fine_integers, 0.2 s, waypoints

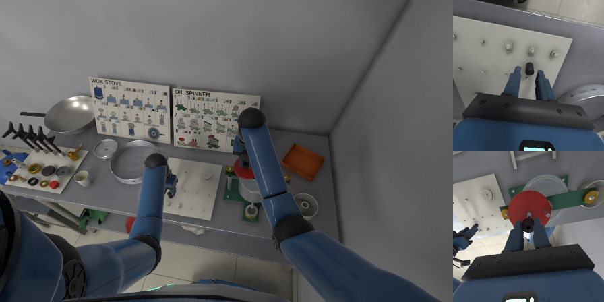R 550 19 264, 1 0 -100, -2 -100 0, 24. L 476 332 62, 0 0 -100, 2 100 0, 32. Base. Camera 103 13 951, 58 10 -81, 17 -98 0
55000,1875,26361,31382,-268,80,2395,47636,33194,6202,-340,-31365,-14,3187,0,0,0

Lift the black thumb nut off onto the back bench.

51164,3024,25910,31221,-3099,57,0,48195,31353,9477,-2153,-31293,-18,3187,27,-12,3
